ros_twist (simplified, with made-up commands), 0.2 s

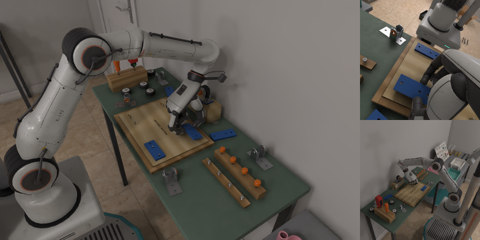R 578 -8 31, 10 -17 -98, -99 5 -11, 18, tips 24 39 156, 25 92 155, 9 64 89, -15 61 79, -31 59 72. Base. Camera 185 -621 665, 39 68 -62, 85 -52 -3

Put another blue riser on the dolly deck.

twist: {linear: {x: 0.002, y: -0.001, z: -0.019}, angular: {x: 0.00, y: 0.00, z: 0.00}}
gripper: {position: 0.003}
thumb: {thumb_x: 0.000, thumb_y: 0.000, thumb_z: 0.000}
index: {index_x: 0.000, index_y: 0.000, index_z: 0.000}
middle: {middle_x: 0.000, middle_y: 0.000, middle_z: 0.000}
ring: {ring_x: 0.000, ring_y: 0.000, ring_z: 0.000}
little: {little_x: 0.000, little_y: 0.000, little_z: 0.000}
cmd_vel: {linear: {x: 0.000, y: 0.000}, angular: {z: 0.00}}
